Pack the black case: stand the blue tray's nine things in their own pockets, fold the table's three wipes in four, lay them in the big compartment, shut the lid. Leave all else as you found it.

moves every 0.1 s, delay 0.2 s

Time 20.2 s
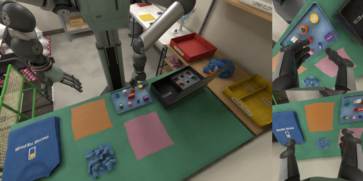C553 R415618341500600500593500536126t500425645i523574647m500574647r477574647e359523386 L506668388500600500591500460044t500532645i523471646m500471646r477471646e556555423

hold
L496501498500497500500
L491503495500493500500t500496500i500502500m500502500r500502500
R500499502 L486505492500490500500t500499500i500501500m500501500r500501500e484506490
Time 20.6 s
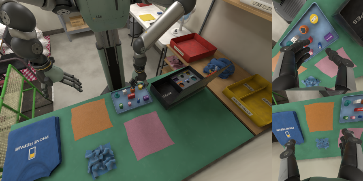C553 R415617342500600500593500536126t500425645i523574647m500574647r477574647e359523386 L506668389500600500591500460044t500532645i523471646m500471646r477471646e557555424

L483506490500488500500t500498500
L481506489500487500500t500494499i500503500m500503500r500503500
L482506490499487500500t500499500i500501500m500501500r500501500
L482506490499487500500
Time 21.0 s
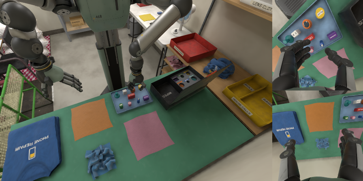C553 R415617342500600500593500536126t500425645i523574647m500574647r477574647e359523386 L501670385500600500596500473041t500530645i523472646m500472646r477472646e551557420

L482505489500487500500i500499500m500499500r500499500
L482506489500487500500t500502500
L482506490499486500500
L482506489499487500500
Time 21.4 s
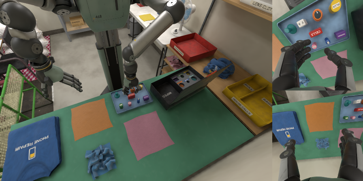C553 R415617342500600500593500536126t500425645i523574647m500574647r477574647e359523386 L493673379500600500600500493038t500528645i523473646m500473646r477473646e543562415

L482506489499487500500
L482505490500487500500
L482505490500487501500
L482506489499487501500e478509495
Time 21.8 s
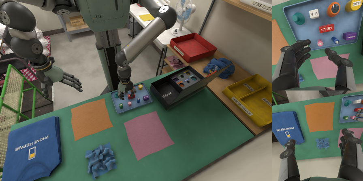C553 R415617342500600500593500536126t500425645i523574647m500574647r477574647e359523386 L485676373500600500599500513040t500530645i523472646m500472646r477472646e535568412

L483508490499488500500
L486513492499492500500
L490518496499496500500
L494516498
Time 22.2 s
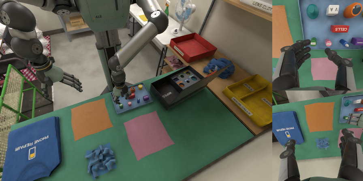C553 R415617342500600500593500536126t500425645i523574647m500574647r477574647e359523386 L477679368500600500595500533040t500530645i523472646m500472646r477472646e526572410

L496512500
L498506500
L500501501500500500500
hold
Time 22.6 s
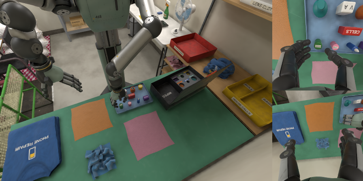C553 R415617342500600500593500536126t500425645i523574647m500574647r477574647e359523386 L473687366500600500593500536040t500530645i523472646m500472646r477472646e520578410

hold
L501499502
L501502502
L501504501
L501505501
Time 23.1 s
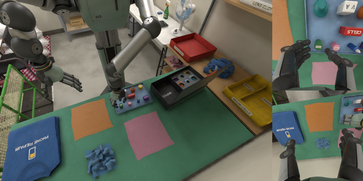C553 R415617342500600500593500536126t500425645i523574647m500574647r477574647e359523386 L473687366500600500593500536040t500530645i523472646m500472646r477472646e520578410

L501505502
L501505502
L501504502
L500504502
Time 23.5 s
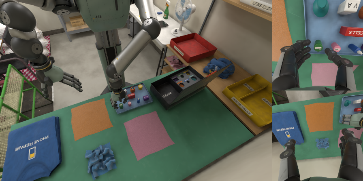C553 R415617342500600500593500536126t500425645i523574647m500574647r477574647e359523386 L473689366500600500593500536040t500530645i523472646m500472646r477472646e519580410

L501505501
L501505501
L501504502
L501504502
